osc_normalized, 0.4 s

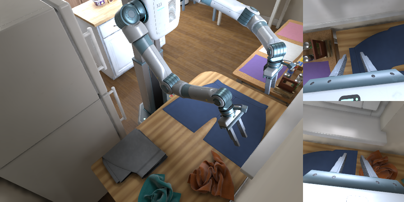R 809 -214 966, 56 0 -83, 0 -100 0, 55. L 757 194 963, 20 0 -98, 0 -100 0, 55. Base. Camera 920 -783 1882, -53 37 -76, 69 72 -12

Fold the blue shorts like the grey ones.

[0.004, -0.003, -0.250, 0.000, 0.000, 0.000, 0.14, -0.001, 0.000, -0.250, 0.000, 0.000, 0.000, 0.14, 0.000, 0.000, 0.000]
